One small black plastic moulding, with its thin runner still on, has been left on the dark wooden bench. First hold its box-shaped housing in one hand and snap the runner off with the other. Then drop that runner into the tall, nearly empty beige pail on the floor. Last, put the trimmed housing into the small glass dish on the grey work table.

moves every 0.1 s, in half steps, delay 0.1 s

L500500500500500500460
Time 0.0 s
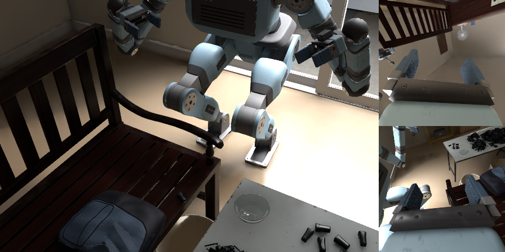C540 R455661589570522432431501428094e415727686 L579657513412530463524461411094e653724578

L489512497493502493460
L470532491481506485460
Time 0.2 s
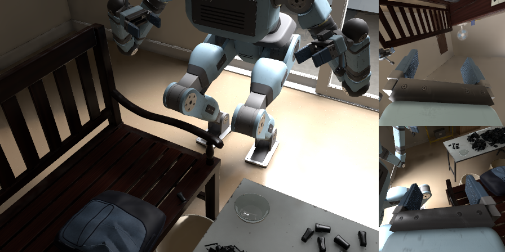C540 R455661589570522432431501428094e415727686 L578658513412531463524460411093e653724578

L452552487471510478460
L439566483464514471469
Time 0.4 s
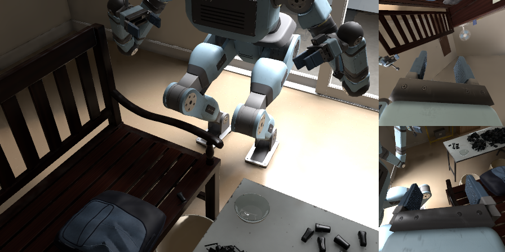C540 R455661589570522432431501428094e415727686 L574662512414533462518451415053e653724578

L430578480458518465500
L426584479456520463500
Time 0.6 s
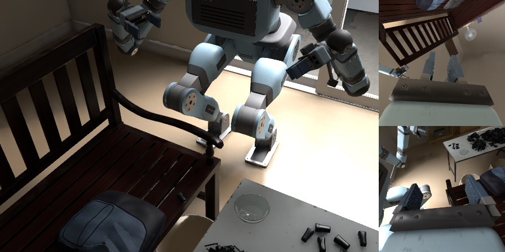C540 R455661589570522432431501428094e415727686 L567670510416538462507437422030e654724578

L425588477454522461500
L422588477454524461500
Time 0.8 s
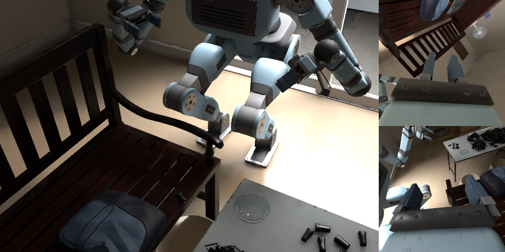C540 R455661589570522432431501428094e415727686 L556682507419545461487423438030e654723575

L420588476457528461500
L420588476458530460500
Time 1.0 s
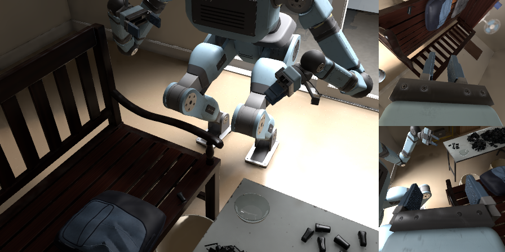C540 R455661589570522432431501428094e415727686 L547692504422550462469417454030e653721570

L422588477458530460500
L422588477460530461500
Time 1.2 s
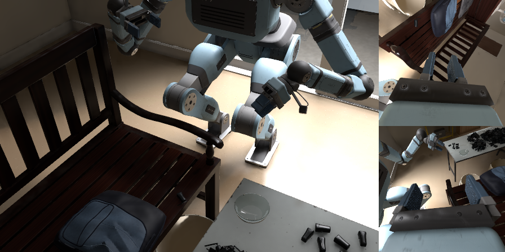C540 R455661589570522432431501428094e415727686 L541699502425555462456417467030e652720567

L422588477461534462500
L422586477464536462500
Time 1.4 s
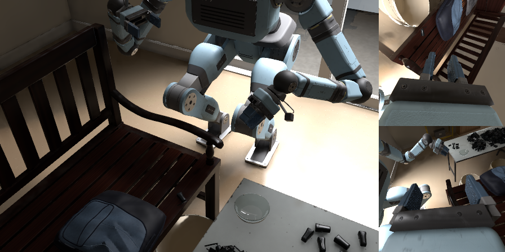C540 R455661589570522432431501428094e415727686 L530711499430561462438422491030e646720558

L422586477464536462500
L422588477465538461500
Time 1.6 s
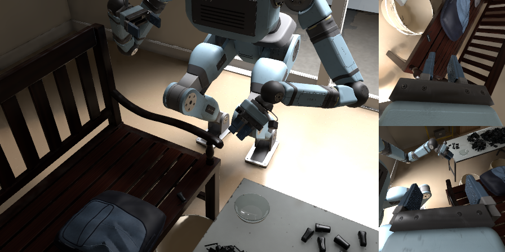C540 R455661589570522432431501428094e415727686 L523718497433564463429429505030e643720555

L422586477467540462500
L420586476470540462500
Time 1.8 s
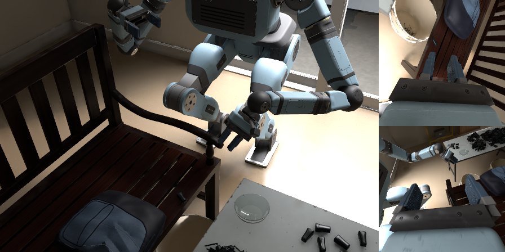C540 R455661589570522432431501428094e415727686 L515728495437569464422442525030e636720549

L422586477471542464500
L425582477473542465500
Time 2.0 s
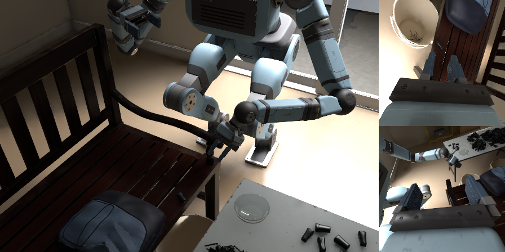C540 R455661589570522432431501428094e415727686 L506738492442574465420458543030e628720544

L429576479475540468500
L435570481480538472500
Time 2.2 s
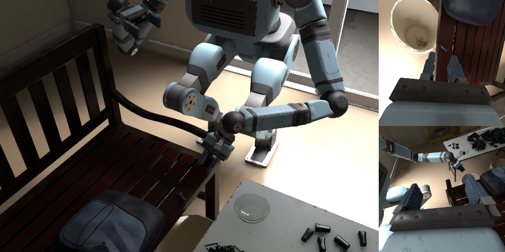C540 R455661589570522432431501428094e415727686 L498747490446577466424473559030e619719539

L443560484484534476500
L450552485487528479500
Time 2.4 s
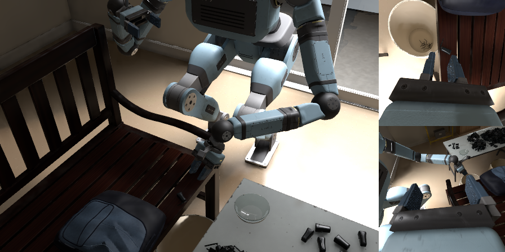C540 R455661589570522432431501428094e415727686 L491755488450580468431485571030e611718536

L459542488488524483500
L467534491491520486500
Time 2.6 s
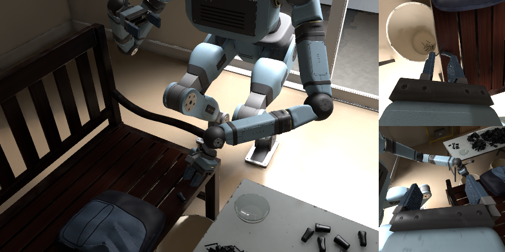C540 R455661589570522432431501428094e415727686 L485761486453583469440496580030e601717533

L480522495494514492500
hold
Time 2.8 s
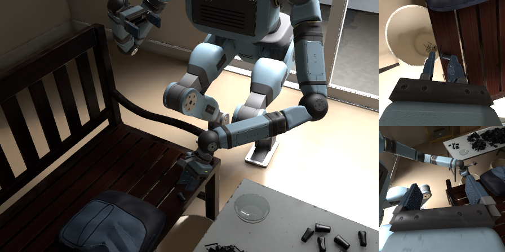C540 R455661589570522432431501428094e415727686 L482764485454584470444500583030e597716532

hold
hold
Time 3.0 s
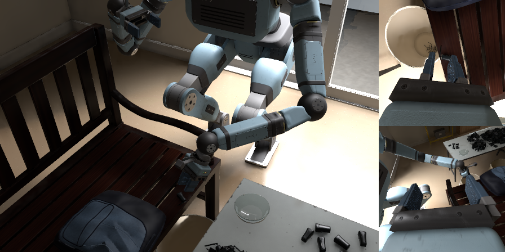C540 R455661589570522432431501428094e415727686 L482764485454584470445500583030e597716532

L500500500
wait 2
L490520493
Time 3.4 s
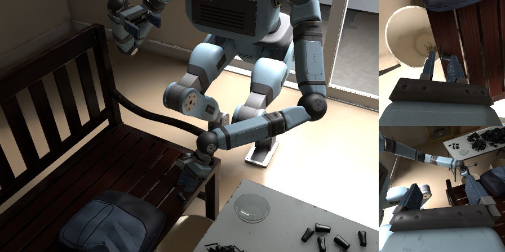C540 R455661589570522432431501428094e415727686 L482764485454584470445500583030e597716532

L480540489
L476550485500500497500
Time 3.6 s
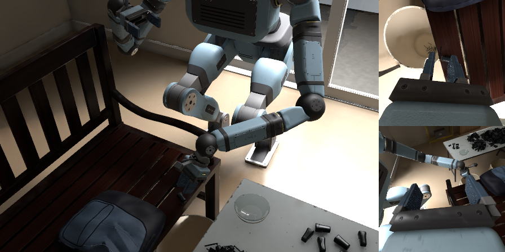C540 R455661589570522432431501428094e415727686 L480767484454584470445500583030e596716532

L476550485
L479546485500500500500
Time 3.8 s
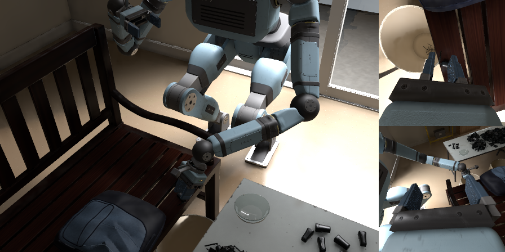C540 R455661589570522432431501428094e415727686 L478772482455584470445500583030e591717533

L481538488
L484530490
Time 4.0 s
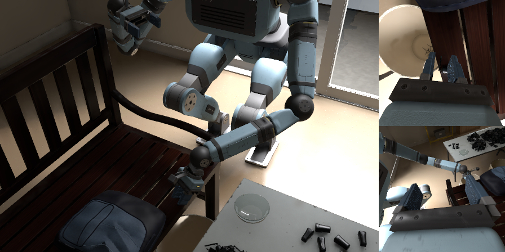C540 R455661589570522432431501428094e415727686 L475778481455584470445500583030e587717534

L489522492
L493512496
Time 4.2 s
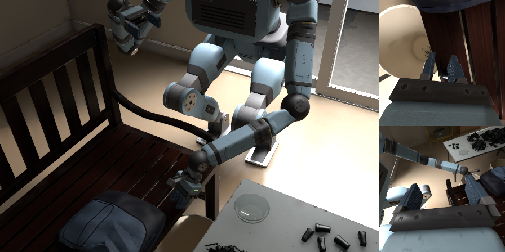C540 R455661589570522432431501428094e415727686 L474781480455584470445500583030e583718535

hold
L500500500
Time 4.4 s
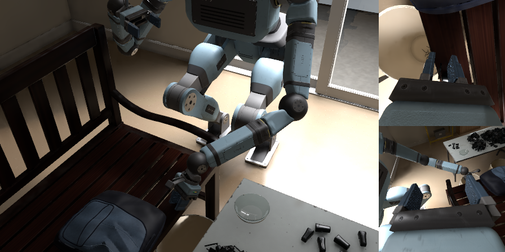C540 R455661589570522432431501428094e415727686 L473782479455584470445500583030e582718535

hold
L500500500500500500470
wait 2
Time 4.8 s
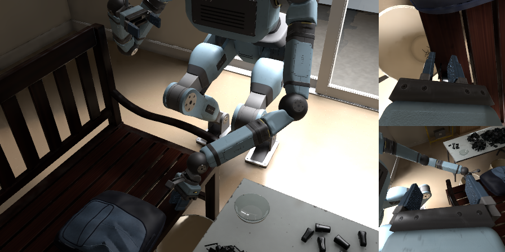C540 R455661589570522432431501428094e415727686 L473782479455584470445500583025e582718535

hold
hold
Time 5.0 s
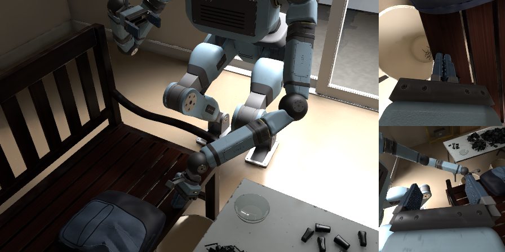C540 R455661589570522432431501428094e415727686 L473782479455584470445500583003e582718535

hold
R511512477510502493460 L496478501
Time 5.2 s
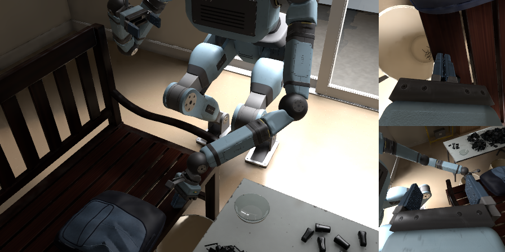C540 R455661589570522432431501428094e415727686 L473782479455584470445500583003e582718535

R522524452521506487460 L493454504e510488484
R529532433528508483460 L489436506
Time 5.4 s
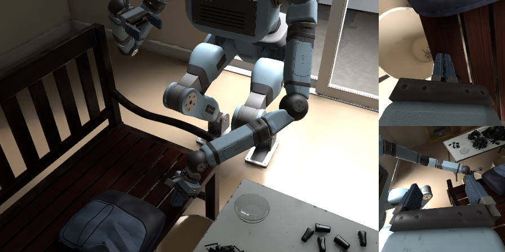C540 R456663585571523433430507429084e415727684 L473778480455584470445500583003e582717535

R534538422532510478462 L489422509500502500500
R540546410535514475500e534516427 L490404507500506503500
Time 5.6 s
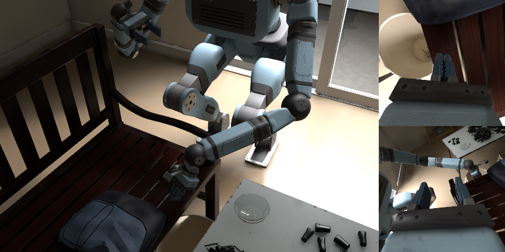C540 R460667577570525433429520433054e416727678 L471770481455584470445500584004e583716533

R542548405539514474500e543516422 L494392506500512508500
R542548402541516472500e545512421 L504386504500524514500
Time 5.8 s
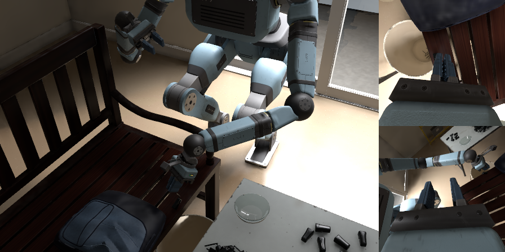C540 R464672567569528433428536440036e419729670 L470759481452583471448499585000e585714530

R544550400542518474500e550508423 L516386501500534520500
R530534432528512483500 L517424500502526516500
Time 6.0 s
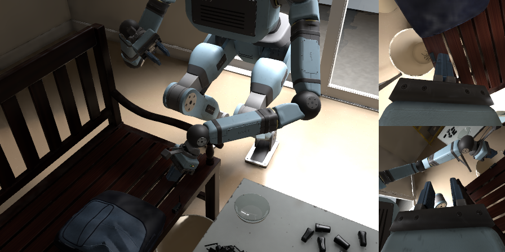C540 R469677556568531434430552452036e424731662 L471746482445580477457497590000e590710527

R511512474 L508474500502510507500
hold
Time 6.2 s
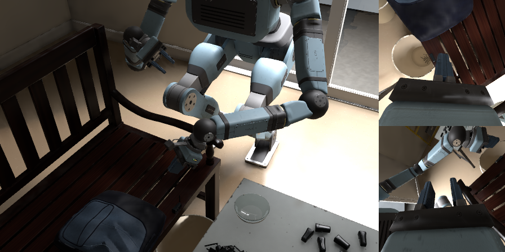C540 R472680550568533434431559459036e429731655 L473740482439577481464494593000e595707524

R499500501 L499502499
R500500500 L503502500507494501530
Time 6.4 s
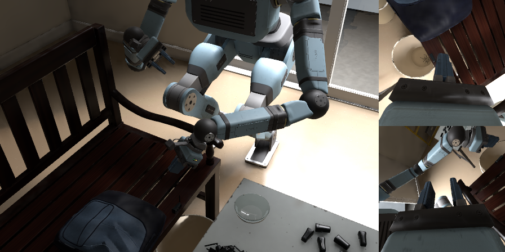C540 R472680550568533434431559459036e429731655 L473740482439577482464494593000e595707524

L506508503521480504500
L509516503537468505500
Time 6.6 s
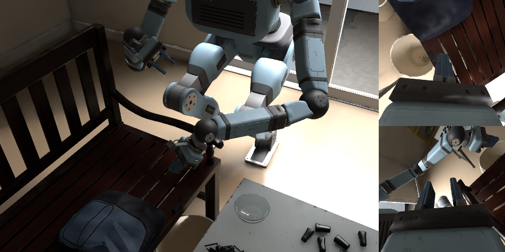C540 R472680550568533434431559459036e429731655 L473740482439577483461490591000e596708524

L510520501547458506500
L511522500554450505500
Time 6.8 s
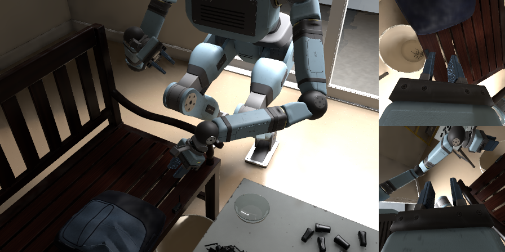C540 R472680550567533434431559459036e429731655 L474742482439578487449475582030e595710526

L514526503558446503500
L514526503559442502500
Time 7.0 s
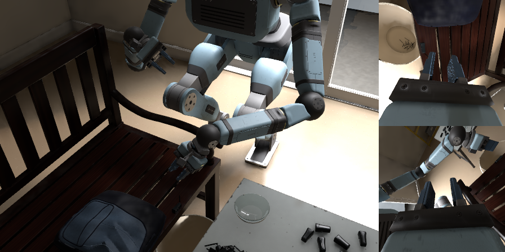C540 R472680550567533434431559459036e429731655 L476744482440580492435458563030e594712529

L514526503561440498500
L514526503558440495500
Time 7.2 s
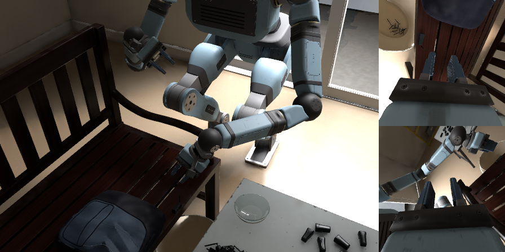C540 R472680550567533434431559459036e429731655 L478748483442581498422444528030e592716532

L516526501558440492500e486514514
L516526501556440491500e486510512
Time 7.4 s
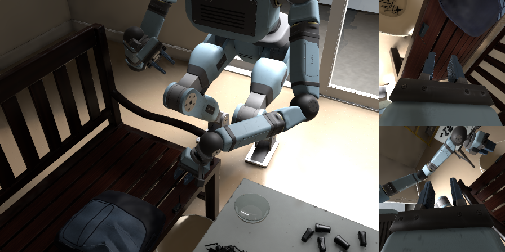C540 R472680550567533434431559459036e429731655 L480751483444583504417444496030e590718534

L514524503554438488500
L514524503549442486500
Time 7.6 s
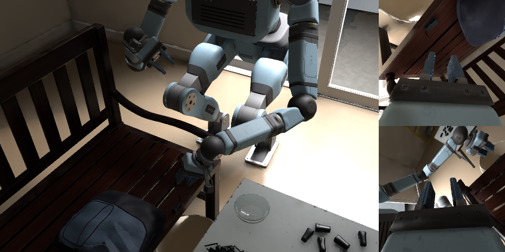C540 R472680550567533434431559459036e429731655 L481753483446584507418449473030e590718535

L513522501544448487500
L510520501538452487500
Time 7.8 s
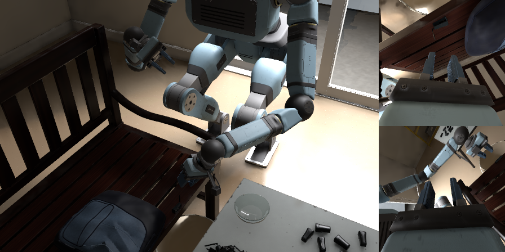C540 R472680550567533434431559459036e429731655 L483756483448585511424461448030e588720537

L508516500531458488500
L508512500525466488500
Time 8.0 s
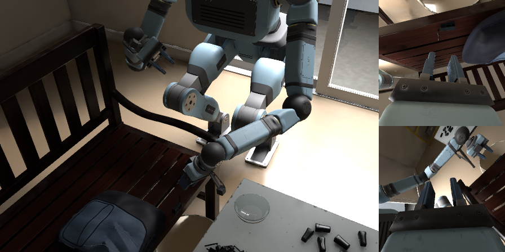C540 R472680550567533434431559459036e429731655 L483758483450585514434473430030e586721538

L507510501521472490500
L504508501514482494500
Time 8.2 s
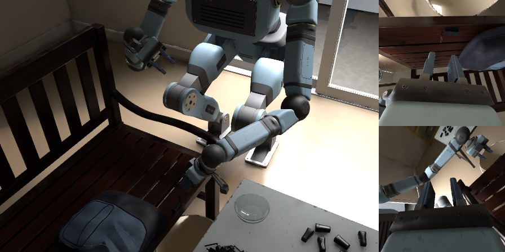C540 R472680550567533434431559459036e429731655 L484759483452586516444484419030e584721539

L503504500506492497500
hold
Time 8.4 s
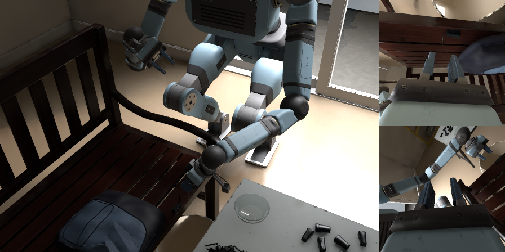C540 R472680550567533434431559459036e429731655 L485760484452586517446487417030e584722539

hold
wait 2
L489520503
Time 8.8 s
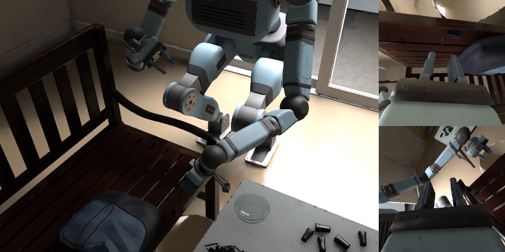C540 R472680550567533434431559459036e429731655 L485760484453586517447487416030e584722539

L476540507
L469550509500498500500
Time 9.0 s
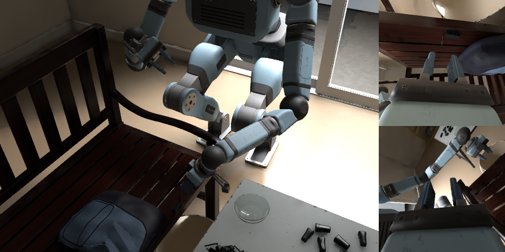C540 R472680550567533434431559459036e429731655 L484761484453586517447487417030e583722540

L469548509
L473546510
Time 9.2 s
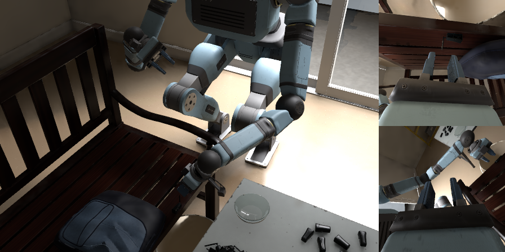C540 R472680550567533434431559459036e429731655 L480767485453586517447487416030e579722541

L478540509
L482532505
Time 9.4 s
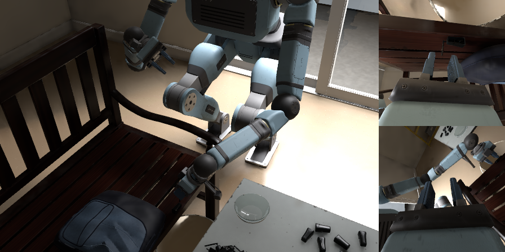C540 R472680550567533434431559459036e429731655 L477772486452586517447487416030e576722542

L487524504
L493514504
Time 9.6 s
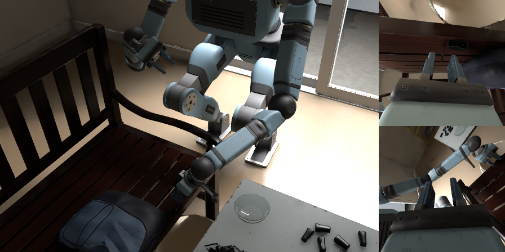C540 R472680550567533434431559459036e429731655 L475777486452586517447487416030e572722543

hold
hold
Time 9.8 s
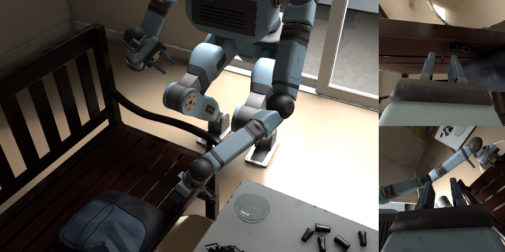C540 R472680550567533434431559459036e429731655 L474778487452586517447487416030e572722543

hold
L501500499500500500470
hold
